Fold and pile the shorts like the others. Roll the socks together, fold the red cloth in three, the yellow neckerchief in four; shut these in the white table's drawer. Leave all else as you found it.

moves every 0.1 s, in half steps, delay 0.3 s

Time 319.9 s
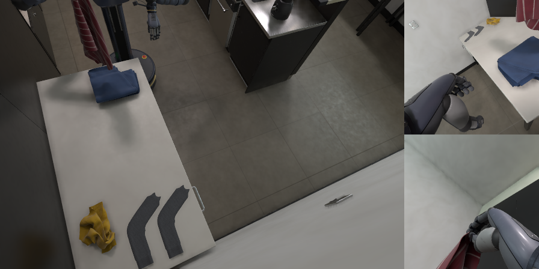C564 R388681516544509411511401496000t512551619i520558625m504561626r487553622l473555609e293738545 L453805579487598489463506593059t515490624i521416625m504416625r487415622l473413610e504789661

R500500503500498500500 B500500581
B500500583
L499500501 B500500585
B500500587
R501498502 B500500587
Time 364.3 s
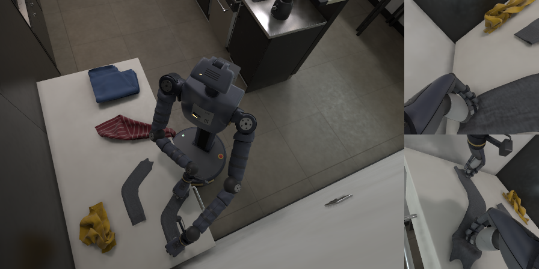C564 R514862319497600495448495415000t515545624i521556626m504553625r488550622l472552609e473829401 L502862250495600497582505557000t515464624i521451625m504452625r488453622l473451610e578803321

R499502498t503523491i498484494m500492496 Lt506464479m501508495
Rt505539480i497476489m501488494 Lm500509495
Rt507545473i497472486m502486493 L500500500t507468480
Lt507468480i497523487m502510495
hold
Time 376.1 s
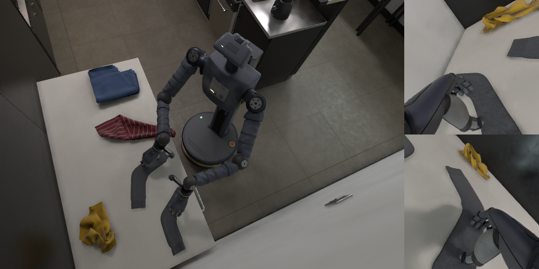C564 R467862368499600499423499437065t515507624i521587626m503587625r487587622l473589609e480827464 L505853302499600499549501587064t515493624i521414626m504413625r487413622l473411609e592810356

R547506527501518499500
R546506526501516501500
R546506526501516501500
R540506523500514500500
R535506517500512500500
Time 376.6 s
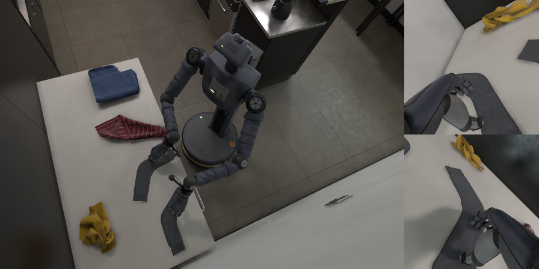C564 R479862376499600499413499450066t515507624i521587626m504587625r487587622l473589609e486832466 L505853302499600499549501587064t515493624i521414626m504413625r488413622l473411609e592810356

R528506513503510500500
R519506509503506500500
R511506506
R506506503500502500500
Rm499499500
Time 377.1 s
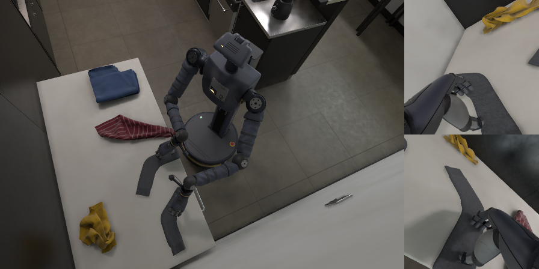C564 R488862380499600499409499460066t515507624i521587626m504587625r487587622l473589609e491835466 L505852302499600499549501587064t515493624i521414626m504413625r488413622l473411609e592810356

Ri500499499
hold
hold
hold
Rt501499501i500500501 L499502499
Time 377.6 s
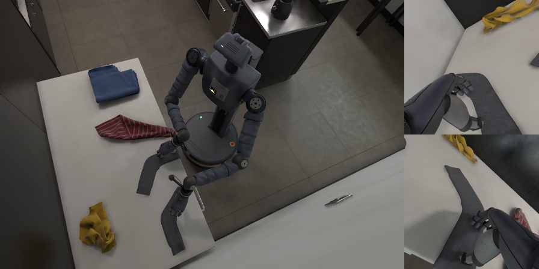C564 R489862381499600499408499461065t515507624i521587625m504587625r487587622l473589609e491835466 L505852302499600499549501587064t515493624i521414626m504413625r488413622l473411609e592810356

hold
hold
Rm501500501
Rt501502500i500498500m501499500r500494500l500495500 L500500500
Rt501512500i500493500m500496500
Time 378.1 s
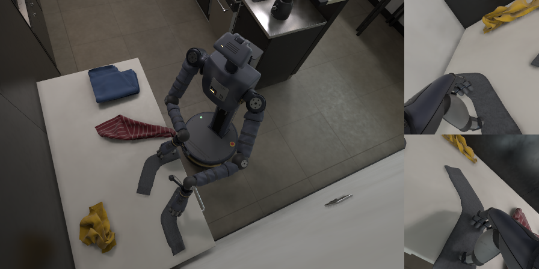C564 R489862381499600500408499461065t515507625i521587625m503587625r487587622l473589609e491835466 L505853302499600499549501587064t515493624i521414626m504413625r488413622l473411609e592810356

R501502501t501522498i500489499m500494499 L500502500
R500490503t502522497i500489499m500493499r500498500l500498500 L500508500
R499476501i500490499m500491499r500493500l500492500 L499514499
R499460499t500504499i500493500m500491500r500489500l500488500 L500516500
R498452504t499489502i500503501m500498501r500492500l500494500 L501514501
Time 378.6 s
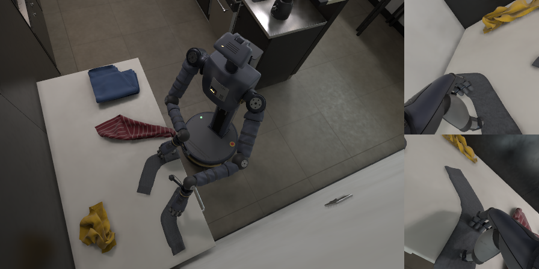C564 R489862381499600500408499461044t515521624i521578625m504582625r487581622l473584609e491835466 L506853302499600499549502587064t515493624i521414626m504413625r487413622l473411609e592810357

R491450514499498501500t499480502i500514501m500510501r500510500l500511500e479486498 L501514501
R485456522500496500500t499480501i500515500m500513500r500514500 L500510500
R488474516500496500500m500510500r500513500
Ri500504500m500504500l500504499
L500500500
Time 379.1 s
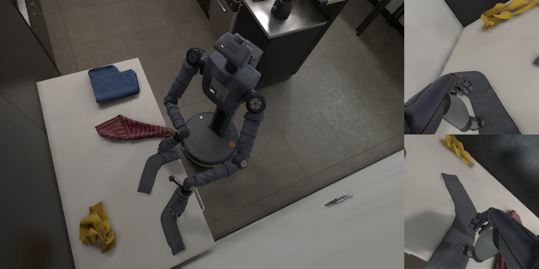C564 R488852382499600499408498461043t516519624i521577626m504577625r487575622l472578610e489833464 L506857302499600499549501587064t515493624i521414626m504413625r488413622l473411609e592811357

hold
R500500500l500501500
hold
Rt500502500m500498500r500499500l500498500
R495494507t500505500m500499500r500498500
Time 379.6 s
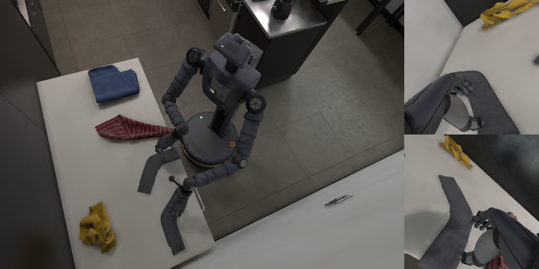C564 R487849384499600499409498459065t515507624i521587626m504587625r487587622l472589609e487832465 L505857302499600499549501587064t515493624i521414626m504413625r488413622l473411609e592811357

R491488517499498501500t500502500r500499500l500499500 L500502500
R482482530499494501500i500498500m500499500r500499500 L501504501
R474478540500492503500 L501504501
R467468552500492503500t500499500 L500506500
R462462565498492504500 L500508500
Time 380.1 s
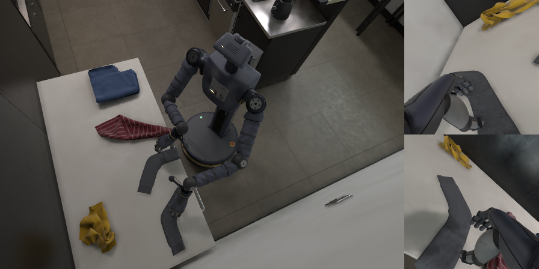C564 R486847386498600499409498459061t515510624i521587626m504586625r487586622l472587609e486832467 L505857302499600499549501587064t515493624i521414626m504413625r487413622l473411609e592811357

R459460570498492504500 L501508501
R459460573500492506500e456488562 L501508501
R460460572500494506500e458484563 L500508500
R460462572500494506500 L500508500
R461464573500496506500 L500506500
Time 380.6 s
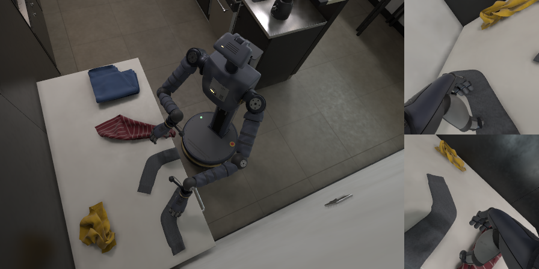C564 R476838402495600497413494451061t515509624i521585626m504585625r487586622l472588609e475831483 L506859302499600499549501587064t515493624i521414626m504413625r487413622l473411609e592812358

R460464575498496507500 L501506501
R460464575497496506500 L500506500
R461466576497496506500 L500506500
R466470569500498506500
R472474558500500506500 L501504501
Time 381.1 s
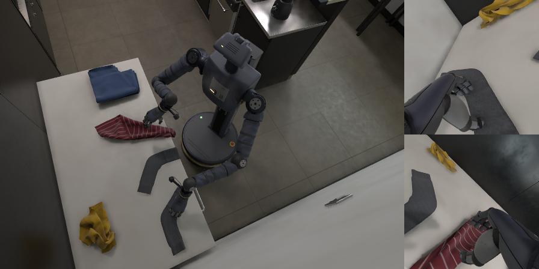C564 R465828422489599495416488447061t515509624i521585626m504585625r487586622l472588609e467827502 L506861302499600499549501587064t515493624i521414626m504413625r488413622l473411609e591813358

R477480543498500504500
R483486532 L500506500
R491492519
R497498506501500501500 Lt499500500
hold
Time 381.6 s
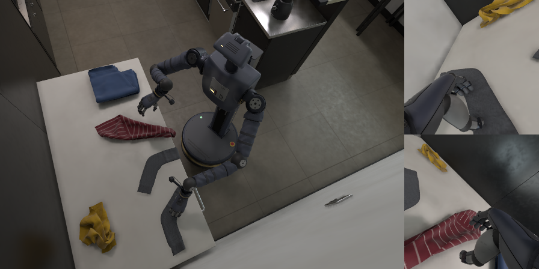C564 R457821437485599493417483446061t515509624i521585626m504585625r487586622l472588609e464822518 L506862302499600499549501587065t515493624i521414626m504413625r488413622l473411609e591813358

R500500497
Re496494504 Lm501500500
L501506504500502500500
L501506507500504500500
L501506513500508500500t500501500
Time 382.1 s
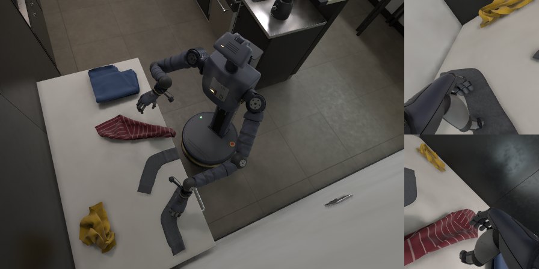C564 R456820439484598493418483446061t515509624i521585626m504585625r487586622l472588609e464821519 L505862302499600499549501587065t515493624i521414626m504413625r488413622l473411609e591813358

L501506518499512499500t501501500
L500506527499516499500
L499506534500518500500
L497506535500520500500t502501500m499500500
L499506534500520500500
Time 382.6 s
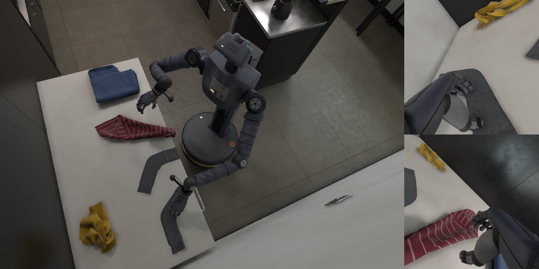C564 R456820439484598494418483446061t515509624i521585626m504585625r487586622l472588609e463821519 L505862304499600499553501585064t514493624i521414626m505413625r488413622l473411609e593813358

L499506534500520500500
L500506535500522500500
L500506535501522499500t501502500
L499506534501520499500
L497504535500520500500
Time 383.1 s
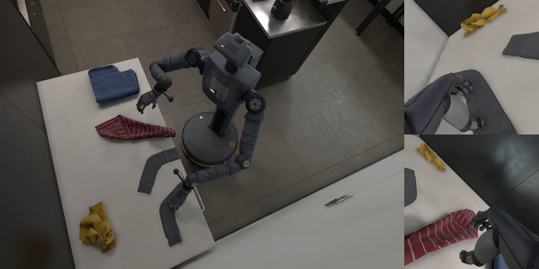C564 R456820439484598493417483446061t515509624i521585626m504585625r487586622l472588609e463821519 L505862313499600499567502574064t515493624i521414626m504413625r488413622l473411609e598815358

L498504537500520500500
L498504537501520501500
L499504534501522501500i499499500
L499504534500522500500
L497504535500520500500t501500501m501500501
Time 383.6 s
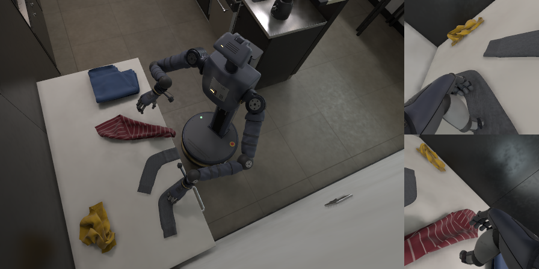C564 R456820439484598494417483446061t515509624i521585626m504585625r487586622l472588609e463821519 L504862322499600499580501561065t515494624i521414626m504413625r487413622l473411609e602816358

L497504532500518500500
L500506527500516500500i501500500
L501506521500512500500t501498500i501501500m500501500r500504500l500504500
L501506516501508499500t501490499i500505500m500503499r500505500l500505500
L500506511501506499500t501481499i500510500m500505499
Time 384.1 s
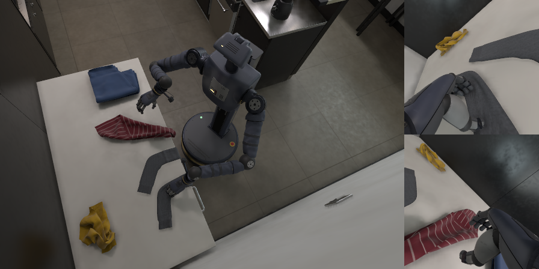C564 R456820439484598494417483446061t515509624i521585626m504585625r487586622l472588609e463821519 L503862330499600499589502545066t515494625i520413626m504413626r488413622l473411609e604816358

Lt501478497i500512499m500507499r500504500l499503500
Lt501486498m500507499r500507500l500506500
Lt500495499i500507499m500508500r500510500l500509500
Lt500502501i500504500m500506500r500509500l500509500
Lt500504501i500502500r500507500l500507500
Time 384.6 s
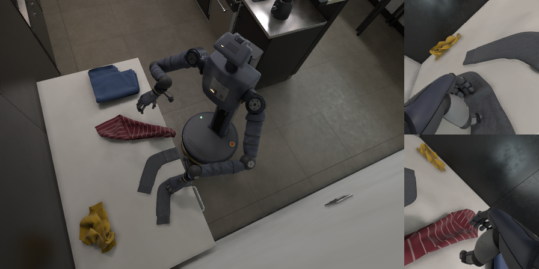C564 R456820439484598493417483446061t515509624i521585626m504585625r487586622l472588609e463821519 L503862334499600500592501539043t515478624i521422625m504418625r488418622l473416609e605816358

L501504499500500500500t500503501i500501501m500503501r500505500l500505500
Lr500504500l500504500
Lt500503500
Lt499502501i500501500m500502500r500502500l500502500
Lr500502500l500502500
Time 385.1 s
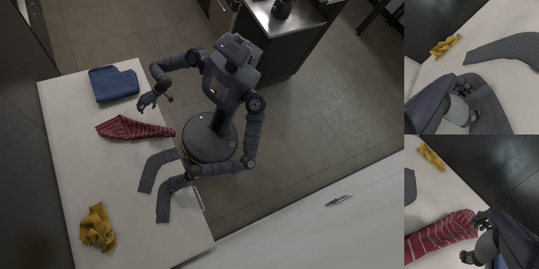C564 R456820439484598494417483446061t515509624i521585626m504585625r487586622l472588609e463821519 L503862334499600500592501539032t516474623i521428625m504427625r488430622l473428609e605816358

hold
Li500501500m500502500r500502500l500502500
L503500500
L501492501t500501500i500501500
L500480500i500502500r500501500l500501500
L500466500
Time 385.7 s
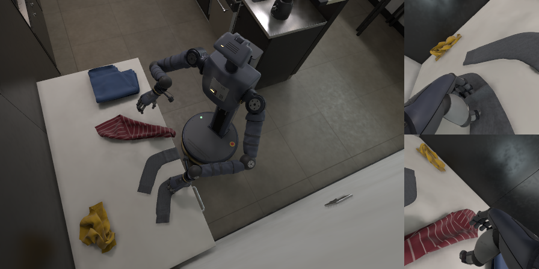C564 R456820439484598493417483446061t515509624i521585626m504585625r487586622l472588609e463821519 L503862334499600500592501539031t515476624i521429625m504430625r488435622l473433609e605816358

L503460500499500501500t500503500i500498500m500497500r500492500l500492500
L506462503498500504500t500511500i500488500m500488500r500488500l500484500
L513470505497500508500t500507500i500492500m500492500r500488500l500488500e527490491
L525474510495500513500t500512500i500488500m500488500r500486500l500487500
L535476514492500518500t500510500i500491500m500491500r500487500l500490500
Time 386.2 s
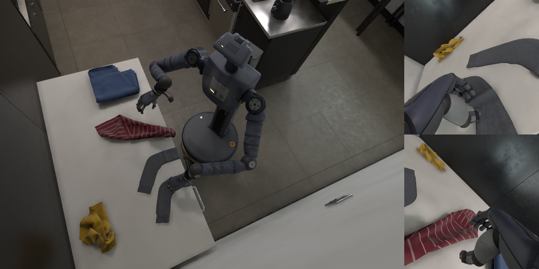C564 R456820439484598494417483446061t515509624i521585626m504585625r487586622l472588609e463821519 L504854334498600499592503539038t515480624i521427625m504427625r488429622l473426609e606814357

L543478517490500525500i500492500
L549482520489500529500t500503500i500498500m500498500r500497500l500499500
L553484522487500531500t500502500i500498500m500498500r500498500l500499500
L556486522486500532500i500499500r500499500
L556490522486500535500
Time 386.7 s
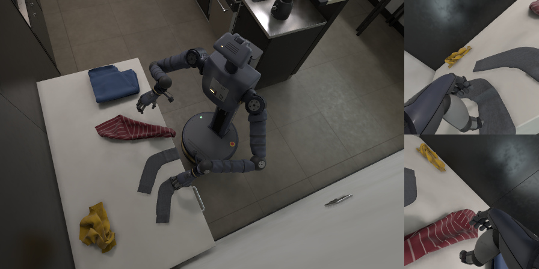C564 R456820439484598493418483446061t515509624i521585626m504585625r487586622l472588609e463821519 L511848337482598492590520538064t515493624i521413626m504414625r488413622l473410609e619814357

L551492523486500535500i500499500
L547496522487500533500
L540500517487500531500
L533504516489500526500
L528508513490500525500t500501500m500499500r500499500
